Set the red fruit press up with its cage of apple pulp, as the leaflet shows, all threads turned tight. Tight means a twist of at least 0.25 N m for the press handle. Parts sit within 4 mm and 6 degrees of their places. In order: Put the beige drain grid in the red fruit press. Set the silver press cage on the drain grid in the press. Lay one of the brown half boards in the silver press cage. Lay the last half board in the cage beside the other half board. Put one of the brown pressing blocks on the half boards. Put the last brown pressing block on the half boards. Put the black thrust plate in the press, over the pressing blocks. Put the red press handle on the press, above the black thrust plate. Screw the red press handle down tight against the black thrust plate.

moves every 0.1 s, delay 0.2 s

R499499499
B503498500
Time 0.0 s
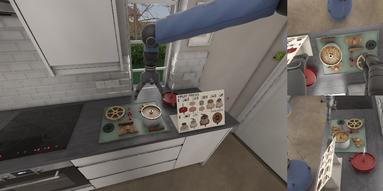C535 R509597388500600500400500500152t500408677i515590678m485590678e602480340

B512492500
B523484500
B532478500
B536476499
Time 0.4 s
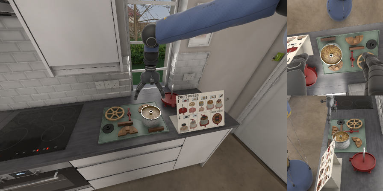C535 R509596389500600501400500500152t500408677i515590678m485590678e603480341

B536476499
B531479500
R495495493 B523485500
B511492500
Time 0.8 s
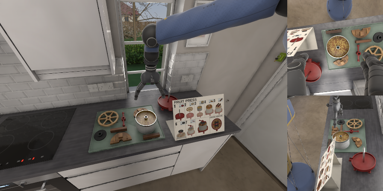C535 R509598387500600500400500500152t500408677i515590678m485590678e601480339

hold
hold
hold
hold
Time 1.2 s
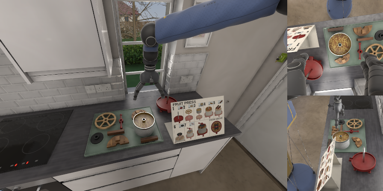C535 R508596387500600500400500500152t500408677i515590678m485590678e602479340

R491508499499494500500t500502500i500498500m500498500
R478514492499486499500t500511500i500489500m500489500
R463523486499478498500t500512500i500488500m500488500
R454529482499472498500t500511499i500489499m500489499e456507519
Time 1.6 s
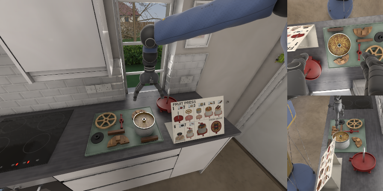C535 R504600386501600499400500491152t500412677i515586679m485586679e597480343

R449534481499468498500t500508499i500490499m500490499e448508519
R449535482499466498500t500506500i500489500m500489500e445510519
R449536483499466498500t500506500i500488500m500488500e441513517
R449535485499466498500t500506500i500488500m500488500e438513514
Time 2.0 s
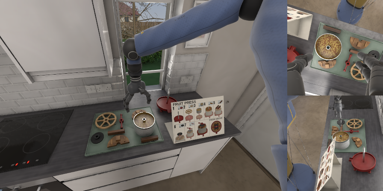C535 R487612380504600498412503453126t500424676i515573678m485573678e582482349

R447535487500467498500t500507500i500488500m500488500e436515511
R446534490501468498500t500508500i500488500m500488500e435515507
R445534492501468498500t500509500i500488500m500488500e434517504
R445533496501469499500t500509500i500488500m500488500e434518500
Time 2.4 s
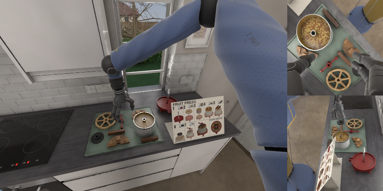C535 R463630375509600501450505414101t500433677i515557678m485557678e547488355

R445532500501471499500t500509500i500488500m500488500e436519497
R445532503501473499500t500509500i500488500m500488500e442531501
R446531507502476499500t500510500i500488500m500488500e453545507
R449528510502480500500t500510500i500488500m500488500e463551509
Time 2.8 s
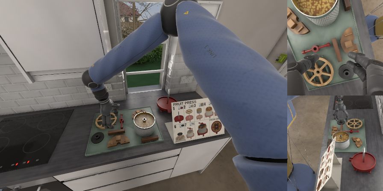C535 R440644376512599505492506401076t500444677i515543678m485543678e520497355

R461522511502486500500t500512500i500488500m500488500e474544507
R474515509502492501500t500512500i500488500m500488500e484535506
R488507505502497501500t500512500i500490500m500490500e494522505
Rt500512500i500495500m500495500
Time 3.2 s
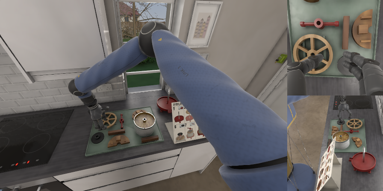C535 R423654380511599509514507401048t500457677i515528678m485528678e508515357

Rt500512500i500496500m500496500
Rt500513500i500498500m500498500
Rt500505498i500494498m500494498
Rt500503500i500499500m500499500
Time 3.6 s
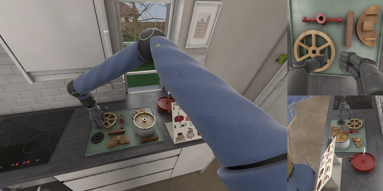C535 R422655380511599510515508401027t500472677i515522678m485522678e507517358

Rt500505498i500497499m500497499
R500498498t500513497i500493498m500493498
Rt500501500i500500501m500500501
Rt500497502i500504501m500504501
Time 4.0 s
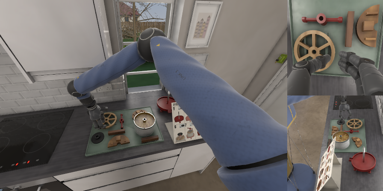C535 R422655380510599510515508401016t500480675i515518677m485518677e508517358

hold
Rt500498501
R500505502i500501500m500501500
R500515506
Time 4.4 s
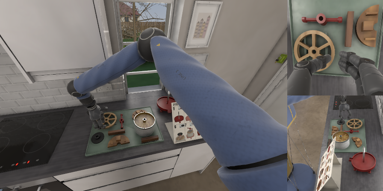C535 R422655380510599510515509401022t500477677i515521678m485521678e508517358

R500524508e501533509
R500527507e502538510
R501525504
R500517500
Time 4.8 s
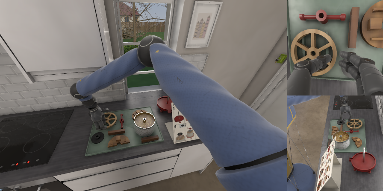C535 R422664384511599510515508401022t500477677i515522678m485522678e508527361

R500509498
R500503498
hold
hold
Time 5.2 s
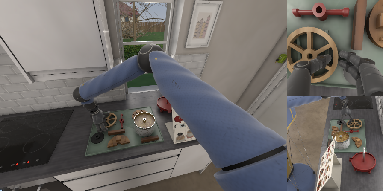C535 R422668384510599511515509401022t500477676i515522678m485522678e507531362

Rt500503500i500496500m500496500
Rt500504500i500495500m500495500
hold
Rt500504500i500495500m500495500
Rt500504500i500495500m500495500
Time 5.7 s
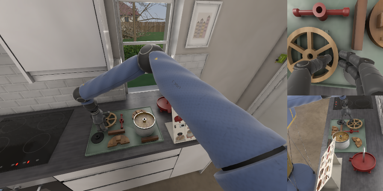C535 R422668384510599511515509402017t500478676i515518678m485518678e507530362

Ri500495500m500495500
Rt500505500i500495500m500495500
Rt500505500i500495500m500495500
Rt500506500i500495500m500494500
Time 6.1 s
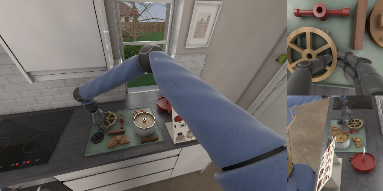C535 R422668384510599511515510402012t500479677i515513678m485514678e507530362

Rt500506498i500497499m500496499
Rt500516493i500490495m500489495
Rt500526487i500483491m500483491
R501502497t500529486i500481490m500481490
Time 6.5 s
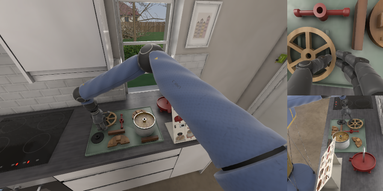C535 R422668385510599511515510402007t500480677i515510678m485510678e507530362

R501496497t500528486i500481490m500480490
R502489496i500481491
R507480493499501499500
R516474488499503500500
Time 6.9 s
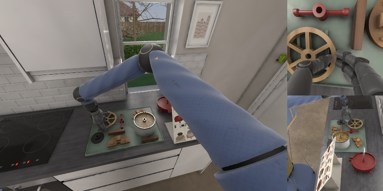C535 R422667384510599510515509401005t500482676i515509677m485510678e508529361

R531468483500507500500
R546464480500510500500e544473507
R554461483500512500500
R558461489500513499500
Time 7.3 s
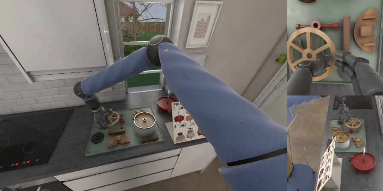C535 R434655377511599509506509401005t500482676i515509677m485510678e521520363

R560463497499515499500
R559465505499516499500e559479500
R559466514499517499500e557479497
R557468520499517499500e553479494
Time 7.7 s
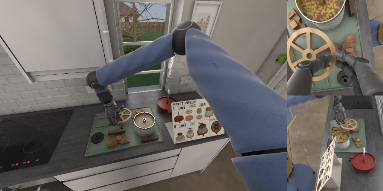C535 R459639375512599507485509401005t500482676i515509677m485510678e546509364

R556470527500517499500e545469487
R554473532500517499500e535462481
R552473537500517499500e530466482
R550475541500517499500e530480487
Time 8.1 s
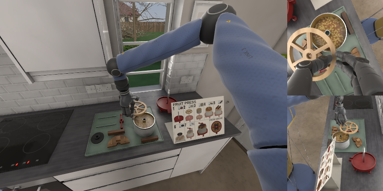C535 R483627386513599503461508408005t500482676i515509677m485510678e566496359

R549479544500517499500e528494493
R548482547500517499500e525501496
R546483549501517499500e519502498
R544485549501516499500e513504500
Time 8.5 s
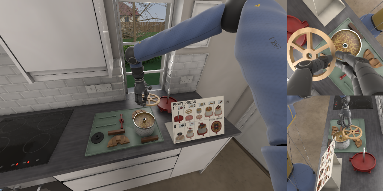C535 R504618404514599498439507421005t500482676i515509677m485510678e579491354

R543486549501516499500e508507502
R543488549501517499500e503510504
R544490548501517498500e500512506
R545493546501516498500e497514508
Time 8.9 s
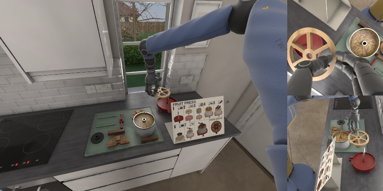C535 R523613425512599494422506438004t500485675i515511678m485512679e584492354

R542500538501513498500t500513494i500474488m500476488e498516508
R532505526501510499500e500514506
R518503512t500514492i500473487m500479490
R506500502i500478489m500479490
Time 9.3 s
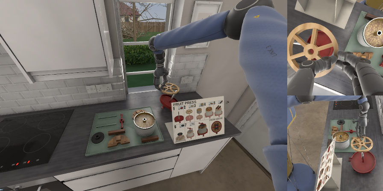C535 R540612440512599491411507455000t500493672i515511678m485510678e585497356

Rt500517490i500483491m500484492
hold
R497498498501500499500
hold
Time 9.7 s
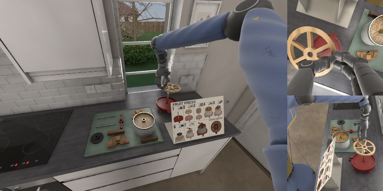C535 R541612441512599492411508456000t500490674i515505676m485505676e584497356

R498499498502499500500
R498499497503499500500
R497499495505499500500
R495499494506498499500
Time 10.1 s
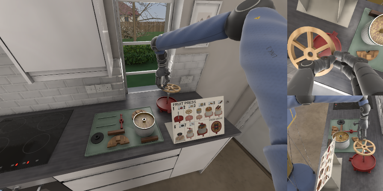C535 R541613441513599495411509456000t500490674i515505676m485505676e587497355

R495498494506498499500
R496498495506498500500
R496500496505498500500
R497502496504499500500
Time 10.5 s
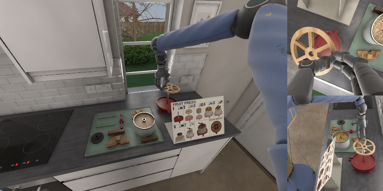C535 R539613440514599504412514454000t500489674i515504675m485504675e592495353

R497505496503499500500
R498507497
R498509498501500500500
R498510499
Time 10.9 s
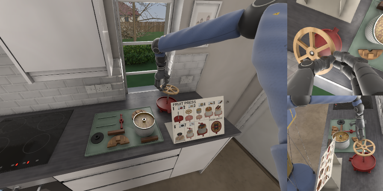C535 R539615439513599508413516453000t500489675i515503675m485503675e594496353

R499513499
R499518499e497512506
R499524499
R498528498
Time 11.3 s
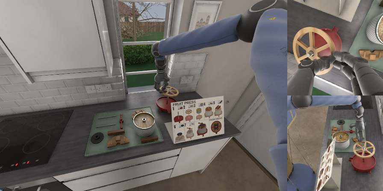C535 R539621439513599508413516454000t500489675i515503675m485503675e595498354

R499530498
R499532499
R499531499e497521509
R499530498e498523509
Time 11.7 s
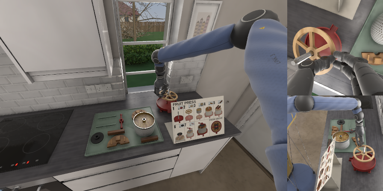C535 R539633439513599508413516454000t500489675i515503675m485503675e595505356

R498527498e505531509
R499524499500500501500e508533508
R499520499500500502500
R500517499500500502500
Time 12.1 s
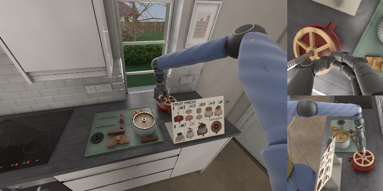C535 R539648439513599508413515454000t500489674i515503675m485503675e596517360

R499515499499500502500
R499512499
R499509499500499501500
hold
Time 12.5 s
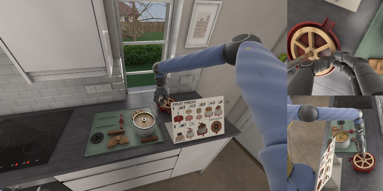C535 R539655439511599507412512454000t500489674i515504675m485504675e597523362

hold
hold
hold
hold
hold
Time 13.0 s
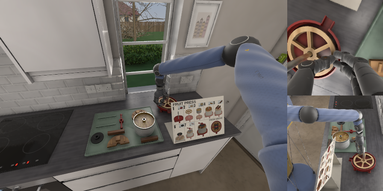C535 R539657439510599507413512453000t500489674i515504676m485504676e598524362

R498498499
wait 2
R498498498500500500500
Rt500512494i500493496m500493496
Rt500500499i500506500m500506500
Rt500490502i500515502m500515502
Rt500488503i500517503m500517503
Ri500512503m500512503
R499499499t500496501i500508502m500507502
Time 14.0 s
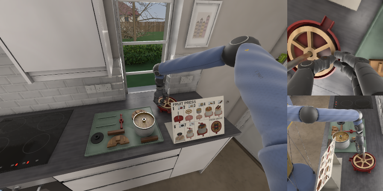C535 R538656439510599507413512453004t500485675i515511676m485512676e598524362

Ri500506502m500505501
Ri500506502m500501500
Ri500507502
R499499498m500499500
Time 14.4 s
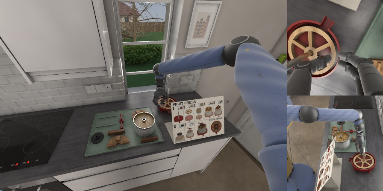C535 R538656439510599507413512453018t500478677i515517677m485521678e598524362

R497491497501500498500i500507502
R494483494502500496500i500503501
R488477486i500498500
R484478477500500500500i500497499e500486496
